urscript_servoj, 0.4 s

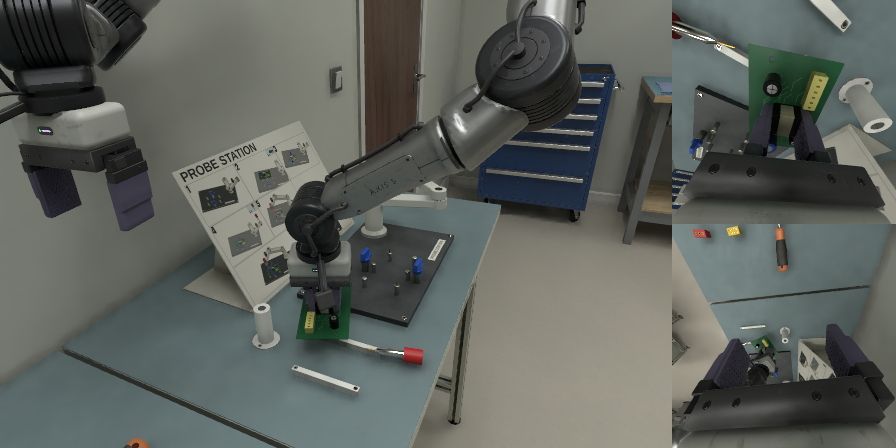R joints 48 25 -57 83 51 -95 44, 562 -163 346, 0 0 -100, 0 -100 0, 94. L joints 40 5 -106 68 55 -59 -85, 303 -30 81, -15 -2 -99, 29 -96 -2, 29. Torso joints 733. Base. Camera 857 232 523, -83 -35 -44, -37 93 -4
servoj([0.8360, 0.4432, -0.9874, 1.4403, 0.8955, -1.6592, 0.7671]) # right
rq_move(0) # right
servoj([0.7049, 0.0865, -1.8562, 1.1822, 0.9549, -1.0323, -1.4752]) # left
rq_move(176) # left
set_torso([0.733])
set_base([0.000, 0.000, 0.0000])

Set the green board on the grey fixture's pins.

servoj([0.6007, 0.1932, -1.7584, 1.3745, 0.7348, -1.0809, -0.8793]) # left
rq_move(252) # left
set_base([0.000, 0.000, -0.0001])
